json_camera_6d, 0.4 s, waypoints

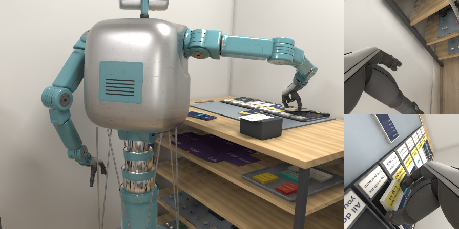R 587 -34 1571, 33 88 34, -55 -12 83, 34, tips 15 12 124, 15 78 126, 7 45 63. L -366 315 1600, 4 94 35, -33 34 -88, 96, tips 15 12 123, 21 -106 124, 4 -106 125. Base. Camera 1200, 1 -97 -22
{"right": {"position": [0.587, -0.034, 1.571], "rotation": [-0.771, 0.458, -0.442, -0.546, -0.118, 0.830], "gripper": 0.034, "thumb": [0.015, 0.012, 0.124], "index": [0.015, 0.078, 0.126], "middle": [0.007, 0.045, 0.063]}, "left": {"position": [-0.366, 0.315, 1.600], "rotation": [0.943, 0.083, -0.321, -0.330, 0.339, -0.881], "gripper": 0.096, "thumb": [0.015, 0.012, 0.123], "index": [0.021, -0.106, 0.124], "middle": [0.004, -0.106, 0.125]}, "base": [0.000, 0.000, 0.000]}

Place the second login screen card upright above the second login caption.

{"right": {"position": [0.586, -0.027, 1.571], "rotation": [-0.767, 0.463, -0.444, -0.552, -0.123, 0.825], "gripper": 0.019, "thumb": [0.016, 0.023, 0.123], "index": [0.016, 0.067, 0.125], "middle": [0.007, 0.045, 0.063]}, "left": {"position": [-0.366, 0.315, 1.600], "rotation": [0.943, 0.083, -0.321, -0.330, 0.339, -0.881], "gripper": 0.096, "thumb": [0.015, 0.012, 0.123], "index": [0.021, -0.106, 0.124], "middle": [0.004, -0.106, 0.125]}, "base": [0.000, 0.000, 0.000]}
